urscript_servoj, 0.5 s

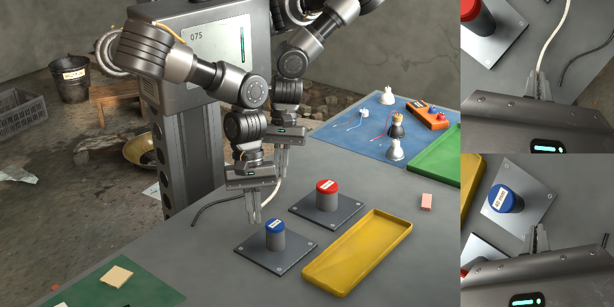R joints 112 15 -125 111 -65 -7 32, 543 -175 782, 30 -13 -94, -49 -87 -3, 5. L joints 114 0 -124 126 -41 -22 -18, 423 -15 780, 28 -32 -90, -72 -69 2, 4. Torso joints 570. Base. Camera 1400 -727 1524, -75 44 -49, 53 84 -6
servoj([1.9486, 0.2548, -2.1754, 1.9331, -1.1282, -0.1269, 0.5610]) # right
rq_move(244) # right
servoj([1.9934, 0.0026, -2.1572, 2.2011, -0.7137, -0.3827, -0.3198]) # left
rq_move(245) # left
set_torso([0.570])
set_base([0.000, 0.000, 0.0000])

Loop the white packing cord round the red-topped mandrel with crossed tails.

servoj([1.9183, 0.1690, -2.1560, 1.6469, -0.9871, -0.0292, 0.1752]) # right
rq_move(255) # right
servoj([1.9470, 0.2176, -2.1751, 2.1585, -0.5971, -0.2872, -0.6660]) # left
rq_move(255) # left
set_base([0.000, 0.000, -0.0004])
